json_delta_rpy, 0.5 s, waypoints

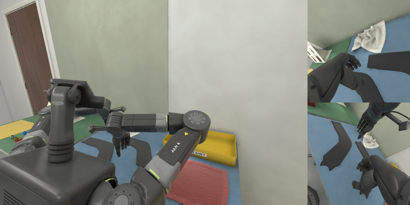R 374 23 105, 0 1 -100, 86 51 0, 40, tips 15 19 124, 21 74 125, 4 75 125, -12 75 122, -28 77 109. L 534 198 108, 0 2 -100, -85 -52 -1, 42, tips 15 -18 124, 21 -75 125, 4 -75 125, -12 -76 122, -27 -78 109. Base. Camera -111 -401 523, 87 41 -27, 41 -91 -3

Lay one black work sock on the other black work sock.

{"right": {"position": {"x": -2.3, "y": 8.9, "z": 0.2}, "rotation": {"roll": -0.7, "pitch": -0.1, "yaw": 0.0}, "thumb": {"thumb_x": 0.1, "thumb_y": -0.6, "thumb_z": 0.2}, "index": {"index_x": 0.0, "index_y": -0.2, "index_z": 0.2}, "middle": {"middle_x": 0.0, "middle_y": 0.2, "middle_z": 0.2}, "ring": {"ring_x": 0.0, "ring_y": -0.2, "ring_z": 0.0}, "little": {"little_x": 0.1, "little_y": -0.2, "little_z": 0.0}}, "left": {"position": {"x": -1.4, "y": 9.1, "z": -0.4}, "rotation": {"roll": -0.9, "pitch": -0.2, "yaw": 0.1}, "thumb": {"thumb_x": 0.1, "thumb_y": -0.6, "thumb_z": 0.0}, "index": {"index_x": 0.0, "index_y": -0.5, "index_z": 0.1}, "middle": {"middle_x": 0.0, "middle_y": 0.1, "middle_z": 0.0}, "ring": {"ring_x": 0.0, "ring_y": 0.2, "ring_z": 0.0}}, "base": {"forward": -22.5, "left": 87.6, "turn_left": 2.2}}
